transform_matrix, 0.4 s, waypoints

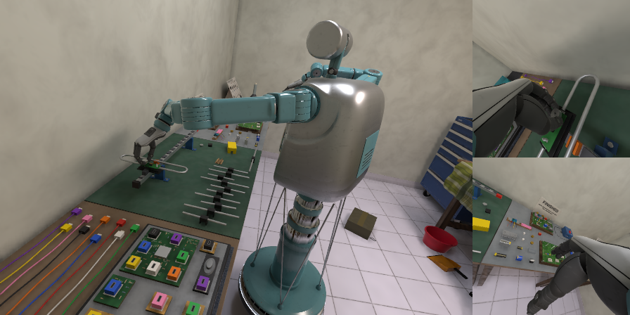R 413 -401 1085, 0 0 -100, 100 0 0, 96, tips 15 -12 123, 21 106 124, 4 106 125. L 502 504 904, 3 2 -100, 6 -100 -2, 13, tips 17 -32 124, 24 -61 125, 7 -58 125. Base. Camera -285 946 1376, 55 -71 -44, -74 -66 14
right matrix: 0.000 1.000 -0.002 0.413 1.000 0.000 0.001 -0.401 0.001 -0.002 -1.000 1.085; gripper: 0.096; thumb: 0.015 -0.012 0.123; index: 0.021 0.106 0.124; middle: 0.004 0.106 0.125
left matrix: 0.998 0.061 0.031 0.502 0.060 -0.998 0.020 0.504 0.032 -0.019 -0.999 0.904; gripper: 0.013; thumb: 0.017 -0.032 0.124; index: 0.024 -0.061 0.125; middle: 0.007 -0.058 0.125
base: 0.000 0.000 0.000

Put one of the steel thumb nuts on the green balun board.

right matrix: 0.000 1.000 0.000 0.414 1.000 0.000 0.000 -0.401 0.000 0.000 -1.000 1.085
left matrix: 0.999 0.004 0.032 0.503 0.004 -1.000 0.020 0.504 0.032 -0.020 -0.999 0.902; gripper: 0.018; thumb: 0.017 -0.029 0.124; index: 0.024 -0.064 0.125; middle: 0.007 -0.061 0.125
